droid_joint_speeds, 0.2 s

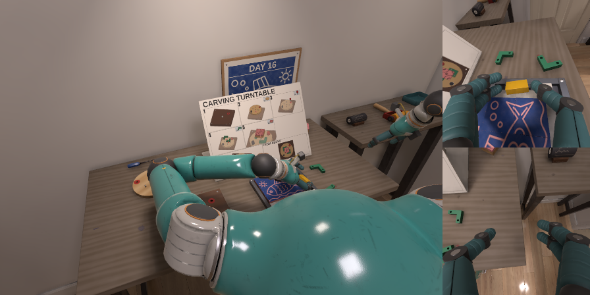R joints 86 120 -58 123 -83 53 -70, 486 -403 949, 50 7 -87, 23 -97 6, 70, tips 0 -44 146, 12 43 146, -12 43 147. L joints 91 44 -67 128 -142 56 -57, 430 -117 864, 36 -72 -59, -93 -30 -20, 48, tips 0 33 145, 12 -32 146, -12 -32 146. Torso joints 376. Base. Camera -184 195 1471, 80 -3 -59, -7 -100 -4

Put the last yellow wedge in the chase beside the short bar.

[0.00, 0.00, 0.00, 0.00, 0.00, 0.00, 0.00, 0.45, 0.000, 0.000, 0.000, 0.000, 0.000, 0.000, 0.000, 0.000, 0.000, -0.04, -0.01, -0.02, -0.01, -0.04, -0.02, -0.01, 0.62, 0.000, 0.000, 0.000, 0.000, 0.000, 0.000, 0.000, 0.000, 0.000, 0.000, 0.000, 0.000, 0.00]
